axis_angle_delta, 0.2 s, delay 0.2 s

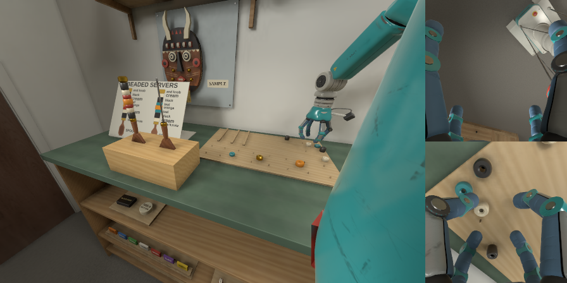R 183 -751 862, 0 1 -100, 85 53 1, 53, tips 0 -33 123, 33 0 124, 0 33 124, -33 0 123. L 454 160 1274, 0 0 -100, 0 -100 0, 126, tips 0 73 123, 73 0 123, 0 -73 123, -73 0 123. Base. Head -49 26. Camera 137 -69 1103, 59 -68 -44, -75 -66 0

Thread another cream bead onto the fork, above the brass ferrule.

right position: 0.3 -0.8 0.1; rotation: 0.00 0.01 -1.00 15.0; gripper: 5.3; thumb: 0.0 0.0 0.0; index: -0.1 0.0 0.0; middle: 0.0 -0.1 0.0; ring: 0.0 0.0 0.0
left position: 0.0 0.0 0.0
base: 0.0 0.0 0.0
